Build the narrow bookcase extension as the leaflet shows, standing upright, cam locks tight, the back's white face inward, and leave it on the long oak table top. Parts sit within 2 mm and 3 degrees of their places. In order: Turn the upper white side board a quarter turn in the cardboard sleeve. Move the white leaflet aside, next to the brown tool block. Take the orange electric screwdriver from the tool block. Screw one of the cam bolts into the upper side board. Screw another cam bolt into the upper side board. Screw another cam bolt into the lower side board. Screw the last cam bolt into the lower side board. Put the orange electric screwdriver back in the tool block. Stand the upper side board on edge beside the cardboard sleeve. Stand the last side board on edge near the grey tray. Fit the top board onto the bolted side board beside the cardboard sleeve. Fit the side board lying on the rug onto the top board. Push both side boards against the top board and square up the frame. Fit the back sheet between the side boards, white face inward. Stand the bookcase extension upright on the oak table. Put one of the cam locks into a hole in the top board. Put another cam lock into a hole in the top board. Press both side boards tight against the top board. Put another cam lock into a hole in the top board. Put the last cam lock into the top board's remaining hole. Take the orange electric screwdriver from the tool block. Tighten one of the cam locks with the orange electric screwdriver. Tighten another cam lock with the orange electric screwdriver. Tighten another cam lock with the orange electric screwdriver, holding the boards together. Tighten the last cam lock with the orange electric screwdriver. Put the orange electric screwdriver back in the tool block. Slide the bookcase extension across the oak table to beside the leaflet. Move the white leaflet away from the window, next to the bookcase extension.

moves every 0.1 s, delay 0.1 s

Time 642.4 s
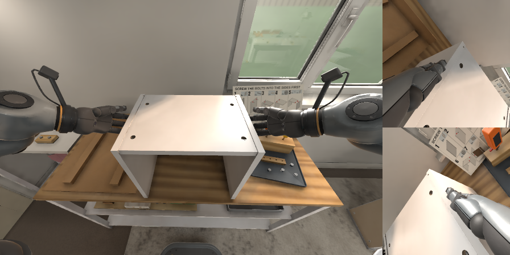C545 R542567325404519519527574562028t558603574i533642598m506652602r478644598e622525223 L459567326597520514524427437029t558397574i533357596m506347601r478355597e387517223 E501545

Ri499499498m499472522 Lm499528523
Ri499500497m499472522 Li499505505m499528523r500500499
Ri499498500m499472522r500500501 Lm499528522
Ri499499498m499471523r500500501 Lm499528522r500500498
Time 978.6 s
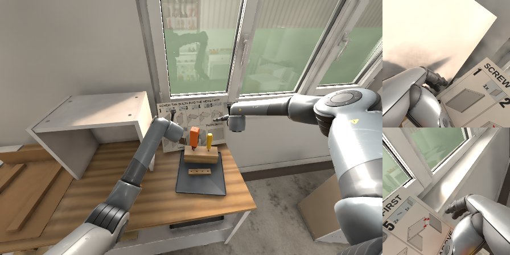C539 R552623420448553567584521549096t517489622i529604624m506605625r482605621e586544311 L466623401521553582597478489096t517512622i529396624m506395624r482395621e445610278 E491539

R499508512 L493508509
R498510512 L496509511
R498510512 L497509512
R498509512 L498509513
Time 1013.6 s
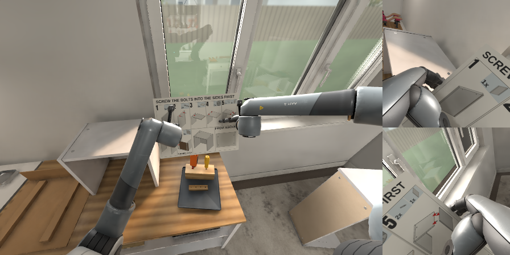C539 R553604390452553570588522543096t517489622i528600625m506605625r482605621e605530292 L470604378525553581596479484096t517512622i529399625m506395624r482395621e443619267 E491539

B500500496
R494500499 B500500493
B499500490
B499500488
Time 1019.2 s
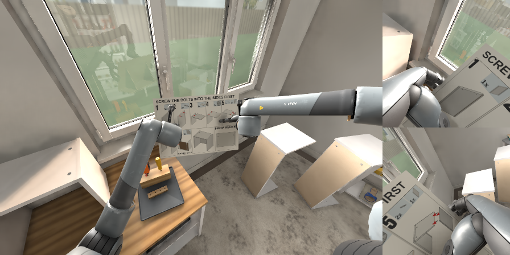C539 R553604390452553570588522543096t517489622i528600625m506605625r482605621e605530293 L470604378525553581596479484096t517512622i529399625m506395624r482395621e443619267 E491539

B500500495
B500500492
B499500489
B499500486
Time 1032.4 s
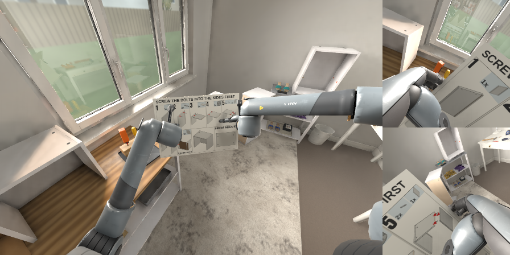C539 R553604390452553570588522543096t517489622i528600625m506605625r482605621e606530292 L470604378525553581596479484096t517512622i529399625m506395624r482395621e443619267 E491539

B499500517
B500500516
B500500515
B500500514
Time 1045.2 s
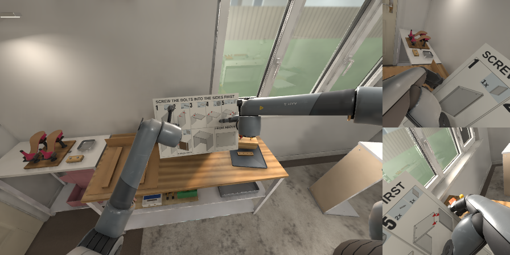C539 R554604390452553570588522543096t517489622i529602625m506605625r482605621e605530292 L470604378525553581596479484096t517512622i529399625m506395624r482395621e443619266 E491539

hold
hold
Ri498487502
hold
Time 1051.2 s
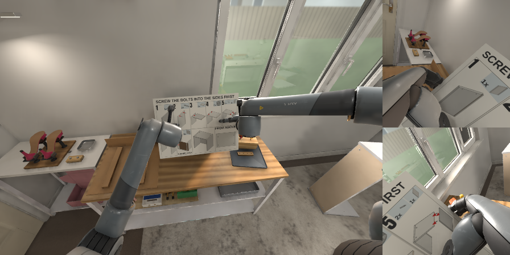C539 R553604390452553570588522543096t517489622i528599625m506605625r482605621e605530292 L470604378525553581596479484096t517512622i528400625m506395624r482395621e443619267 E491539

Ri498490502
R494501499i498490502
R494504499i498490502e499502500 L506503500e501503502
R494509499i498490502e499507500 L506509500e501508502
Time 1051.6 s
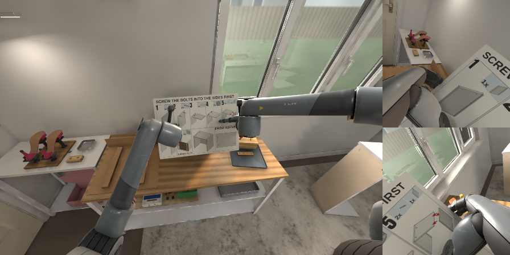C539 R553604390452553570588522543096t517489622i528599625m506605625r482605621e605530292 L470604378525553581596479484096t517512622i528400625m506395624r482395621e443618267 E491539

R494513499i498490502e499512500 L506514500e501513502
R494517499i498490502e499516500 L506517500e501516502
R494522499i498490502e499519501 L506521500e501519501
R494526499i498490502e498521502 L505525499e501521500
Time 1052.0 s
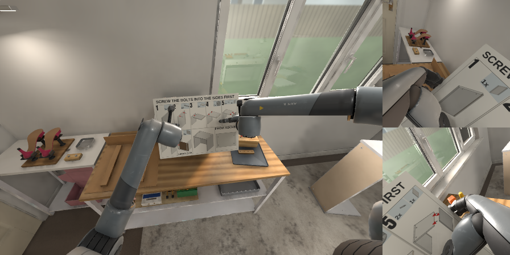C539 R554604390452553570588522543096t517489622i528599625m506605625r482605621e605529292 L470605378525553581596479484096t517512622i528400625m506395624r482395621e443617267 E491539

R493526499i498490502e498521502 L505526499e501521500
R493522499i498490502e499520501 L505522500e501520501
R494519499i498490502e499519500 L506520500e501519502
R494520498e499519500 L506520499e501519502
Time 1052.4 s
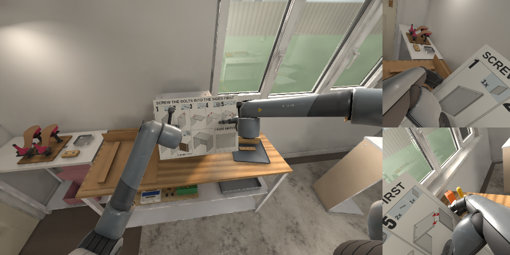C539 R553606390452553570588522543096t517489622i528599625m506605625r482605621e605530293 L470606378525553581596479484096t517512622i528400625m506395624r482395621e443618266 E491539

R494519498i498489502e499518500 L506519499e501519503
R494520499e499519500 L505519500e501519503
R493521499e499520500 L505521500e501520502
R493522499i498490502e499520501 L505522500e501520502
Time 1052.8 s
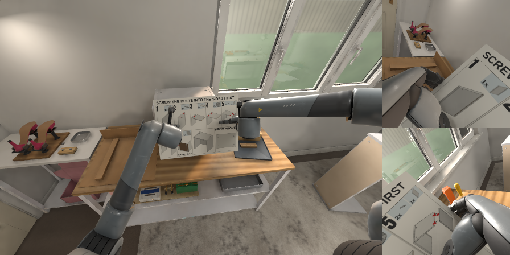C539 R554606390452553570588522543096t517489622i528599625m506605625r482605621e605529293 L470606378525553581596479484096t517512622i528400625m506395624r482395621e443618266 E491539

R494521499i498490502e499519500 L506520499e501519502
R494519499i498490502e499518500 L506519499e501519502
R494520499i498490502e499519500 L506520499e502519502
R493519499i498490502e499519500 L505519500e502519503
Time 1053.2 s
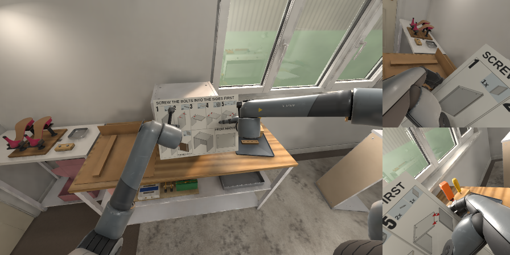C539 R554606390452553570588522543096t517489622i528599625m506605625r482605621e605529293 L470606378525553581596479484096t517512622i528400625m506395624r482395621e443618266 E491539

R493520499i498490502e499519500 L505520500e501519503
R494520499i498490502e499519500 L506520500e501519502
R494521499i498490502e499518500 L506520499e501519502
R494521499i498490502e499519501 L506521499e501519502
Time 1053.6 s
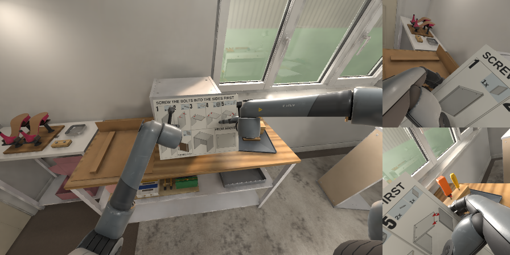C539 R554606390452553570588522543096t517489622i528599625m506605625r482605621e605530293 L470606378525553581596479484096t517512622i528400625m506395624r482395621e443618266 E491539

R494520499i498490502e499519500 L505520500e501519502
R494519499e499518500 L505519500e501519503
R493521499e499519500 L505520500e501520502
R493521499e499520500 L505521500e501520502
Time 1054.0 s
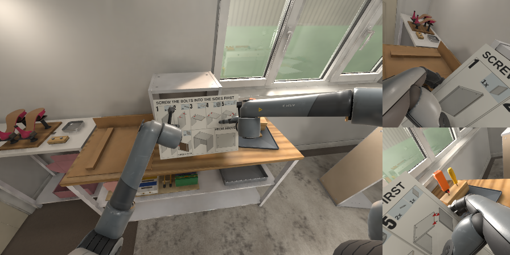C539 R554606390452553570588522543096t517489622i528599625m506605625r482605621e605529293 L470606378525553581596479484096t517512622i528400625m506395624r482395621e443618266 E491539

R494519499e500519499 L506520500e501519503
R494516499e500517498 L506516499e502518504
R494511498e500513498 L506511499e502514504
R494507498e500507499 L505506500e501508504
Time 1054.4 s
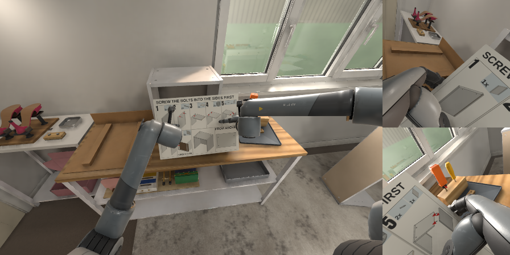C539 R553605390452553570588522543096t517489622i528600625m506605625r482605621e605529293 L470605377525554581596479484096t517512622i528400625m506395624r482395621e443618266 E491539

hold
Li498511502
L506500499
hold
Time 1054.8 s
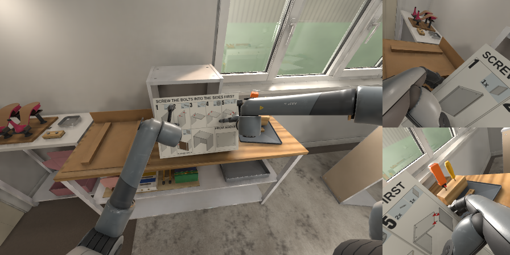C539 R553604390452553570588522543096t517489622i528599625m506605625r482605621e605530292 L470604378525553581596479484096t517512622i528401625m506395624r482395621e443618267 E491539

Li498510502
Li498510502
Li498510502
Li498510502
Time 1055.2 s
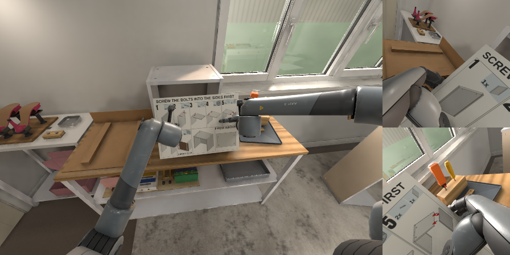C539 R553604390452553570588522543096t517489622i528600625m506605625r482605621e605530292 L470604378525553581596479484096t517512622i528401625m506395624r482395621e443618267 E491539

Li498510502
Li498510502
Li498510502
Li498510502
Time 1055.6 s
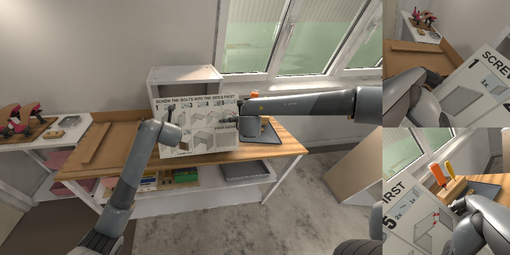C539 R553604390452553570588522543096t517489622i528600625m506605625r482605621e605530292 L470604378525553581596479484096t517512622i528401625m506395624r482395621e443618267 E491539

Li498510502
Li498511502
hold
hold
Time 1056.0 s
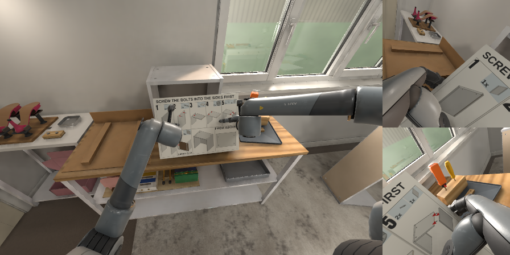C539 R553604390452553570588522543096t517489622i528600625m506605625r482605621e605530292 L470604378525553581596479484096t517512622i528401625m506395624r482395621e443618267 E491539

Li498510502
Li498510502
Li498510502
Li498510502
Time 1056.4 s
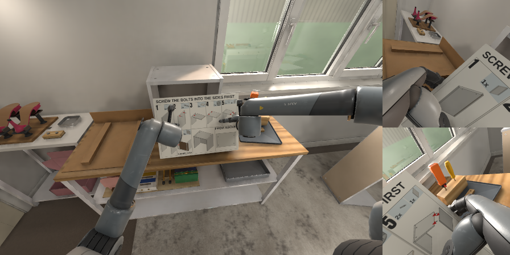C539 R553604390452553570588522543096t517489622i528600625m506605625r482605621e605530292 L470604378525553581596479484096t517512622i528401625m506395624r482395621e443619267 E491539

Li498510502
Li498510502
Li498510502
Li498510502
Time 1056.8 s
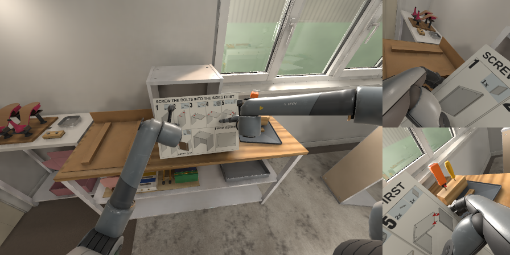C539 R553604390452553570588522543096t517489622i528600625m506605625r482605621e605530292 L470604378525553581596479484096t517512622i528401625m506395624r482395621e443619267 E491539

Li498510502
Li498511502
hold
hold
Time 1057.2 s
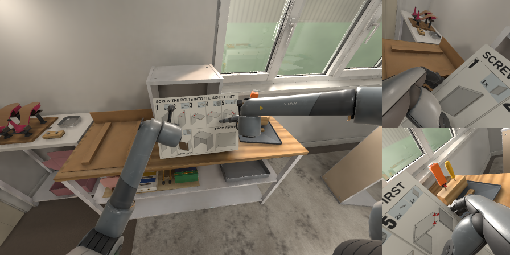C539 R553604390452553570588522543096t517489622i528600625m506605625r482605621e605530292 L470604378525553581596479484096t517512622i528401625m506395624r482395621e443619267 E491539

Li498510502
Li498510502
Li498510502
Li498510502
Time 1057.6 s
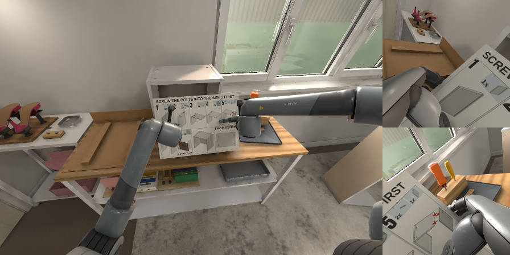C539 R553604390452553570588522543096t517489622i528600625m506605625r482605621e605530292 L470604378525553581596479484096t517512622i528401625m506395624r482395621e443619267 E491539

Li498510502
Li498510502
Li498510502
Li498510502
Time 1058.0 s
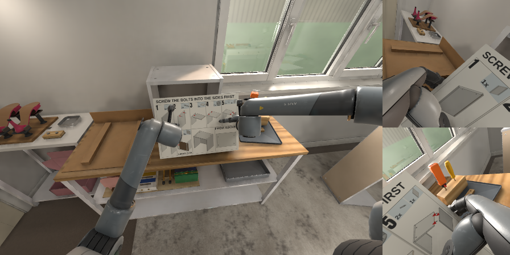C539 R553604390452553570588522543096t517489622i528599625m506605625r482605621e605530292 L470604378525553581596479484096t517512622i528401625m506395624r482395621e443619267 E491539

Li498510502
Li498510502
R493501500 L505501500i498511502
R492505503 L503505503
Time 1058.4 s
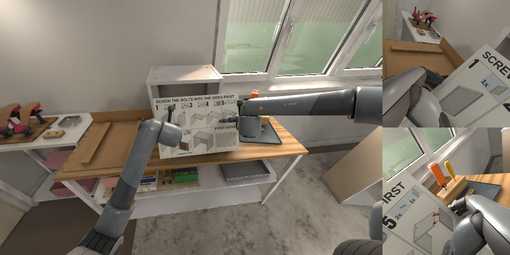C539 R553604390452553570588522543096t517489622i528600625m506605625r482605621e605530292 L470604378525553581596479484096t517512622i528400625m506395624r482395621e443619267 E491539

R491510506i498489503 L501510506
R490512507 L500512508i498510502
R490512507i498489502 L500512508i498510502
R490511506i498488502 L501511506i498510502
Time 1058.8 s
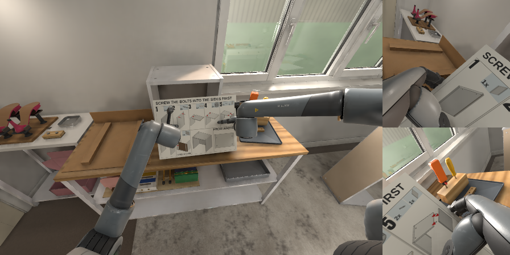C539 R552608393452553570588522543096t517489622i529601625m506605625r482605621e603531295 L468608380525554581596479484096t517512622i528401625m506395624r482395621e442619266 E491539

R490510506500498500500i498489502 L502510505i498510502
R492509503i498489502 L502509503i498510502
R494508501i498489502 L503507501i498510502
R495506500i498489502 L504506500i498510502
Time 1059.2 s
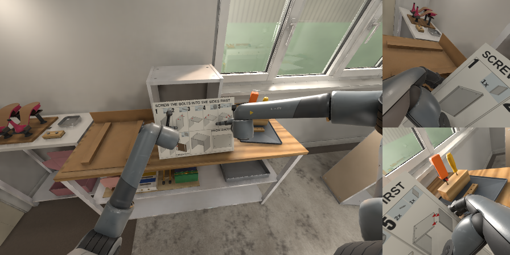C539 R551612395452553570587523543096t517489622i528599625m506605625r482605621e601534299 L467613382525553581596479484096t517512622i528401625m506395624r482395621e442619266 E491539

R495504499i498490502 L505505500i498510502
R495503499i498490502 Li498510502
Ri498490502 Li498510502
Ri498490502 L505501499i498510502
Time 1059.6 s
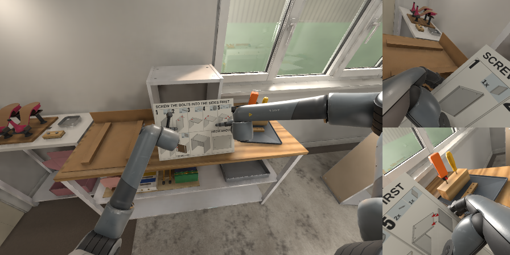C539 R551614395452553570587522543096t517489622i528598625m506605625r482605621e600535299 L467614382525553581596479484096t517512622i528401625m506395624r482395621e442619265 E491539

R494500499i498490502 Li498510502
Ri498490502 Li498510502
Ri498490502 Li498510502
Ri498490502 Li498510502
Ri498490502 Li498510502
Ri498490502 Li498510502
Ri498490502 Li498510502
Ri498490502 Li498510502
Ri498490502 Li498510502
Ri498490502 Li498510502
Ri498490502 Li498510502
Ri498490502 Li498510502
Ri498490502 Li498510502
Ri498490502 Li498510502
Ri498490502 Li498510502
Ri498490502 Li498510502
Ri498490502 Li498510502
Ri498490502 Li498510502
Ri498490502 Li498510502
Ri498490502 Li498510502
Ri498490502 Li498510502
Ri498490502 Li498510502
Ri498490502 Li498510502
Ri498490502 Li498510502
Ri498490502 Li498510502
Ri498490502 Li498510502
Ri498490502 Li498510502
Ri498490502 Li498510502
Ri498490502 Li498510502
Ri498490502 Li498510502
Ri498490502 Li498510502
Ri498490502 Li498510502
Ri498490502 Li498510502
Ri498490502 Li498510502
Ri498490502 Li498510502
Ri498490502 Li498510502
Ri498490502 Li498510502
R496500500i498490502 L503501499i498510502
R500500500i498490502 L499501499i498510502
R504500500i498490502 L495501498i498510502
R507501501i499492501 L492501498
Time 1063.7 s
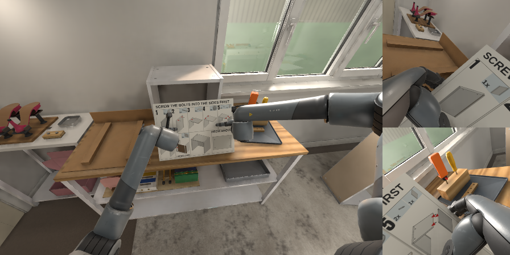C539 R551614395451553570587522544096t517489622i528597626m506605625r482605621e601535299 L466614382525553581596479484096t517512622i528403625m506395624r482395621e441620265 E491539

R509500501i499495501 L491500497i499505501
R510499499i499498500 L490499496i499499500
R510497494i501511498 L492497492i501488498
R509493487i501514497 L496494485i501487497
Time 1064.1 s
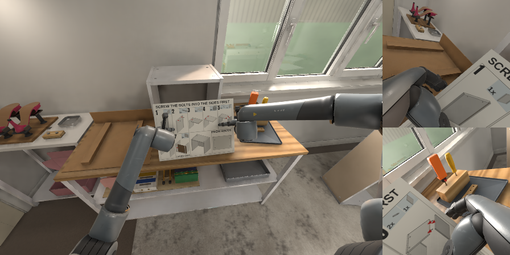C539 R555614395451553569587522544092t517489622i527589627m506605625r482605621e603535297 L463614381526553581596479483092t517512622i527411627m506395624r482395621e439620263 E491539

R507489481i501514497 L498489480i501488497
R507487479 L499487477
R507484478 L498484477
R508479478 L497478477i500499500
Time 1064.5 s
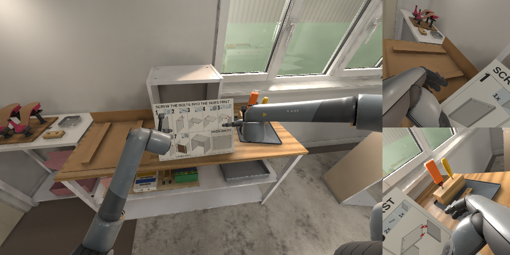C539 R558609388451553569587522544096t517488622i529604624m506605625r482605621e608532290 L461609373526553581596479483096t517512622i529396624m506395624r482395621e438622259 E491539

R508475478 L497474478
R507473480 L497473479e496498504
R505476483 L497477482e496497505
R503483488 L497483487e498497505
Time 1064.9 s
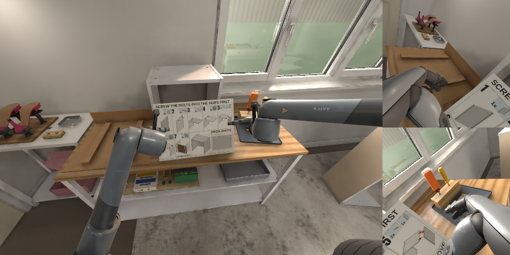C539 R562598379451553569587522544096t517489622i529605624m506605625r482605621e615530277 L460598363526553581596479483096t517512622i529395624m506395624r482395621e436623258 E491539

R502490493 L498490493
hold
L500500500
hold
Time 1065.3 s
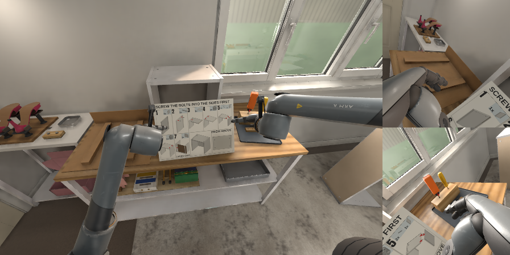C539 R563592375451553569587522544096t517489622i529605624m506605625r482605621e618530271 L459593359526553581596479483096t517512622i529395624m506395624r482395621e435622258 E491539

L500501500
hold
hold
L501501500
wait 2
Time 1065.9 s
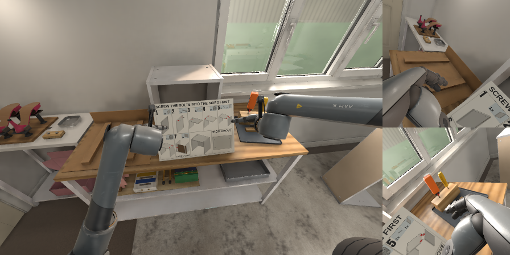C539 R563593375451553569587523544096t517489622i529605624m506605625r482605621e618530271 L460593359526553581596479483096t517512622i529395624m506395624r482395621e435622258 E491539

hold
hold
R500501500
hold
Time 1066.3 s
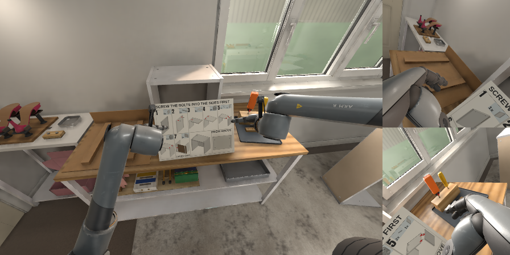C539 R563593375451553569587523544096t517489622i529605624m506605625r482605621e618530271 L460593359526553581596479483096t517512622i529395624m506395624r482395621e436622258 E491539

hold
hold
hold
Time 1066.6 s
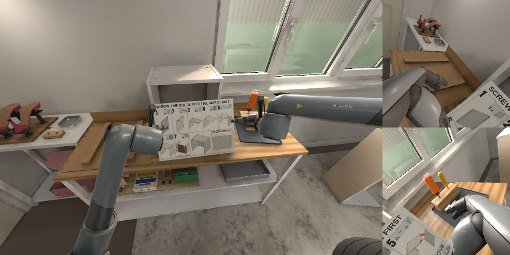C539 R563593375451553569587523544096t517489622i529605624m506605625r482605621e618530271 L460593359526553581596479483096t517512622i529395624m506395624r482395621e436622258 E491539

hold
hold
hold
hold
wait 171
done
